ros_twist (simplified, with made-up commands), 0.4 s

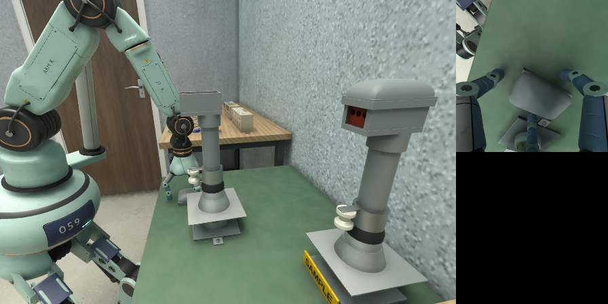R 304 229 21, 0 0 -100, 82 58 0, 102, tips 0 -59 147, 51 30 147, -51 30 146. Base. Camera 703 -310 418, -38 86 -35, 92 40 -2

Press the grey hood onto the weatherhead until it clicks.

twist: {linear: {x: 0.000, y: 0.000, z: -0.011}, angular: {x: 0.00, y: 0.00, z: 0.00}}
gripper: {position: 0.097}
thumb: {thumb_x: 0.000, thumb_y: 0.010, thumb_z: 0.000}
index: {index_x: -0.008, index_y: -0.006, index_z: 0.000}
middle: {middle_x: 0.012, middle_y: -0.006, middle_z: 0.003}
cmd_vel: {linear: {x: 0.000, y: 0.000}, angular: {z: 0.000}}
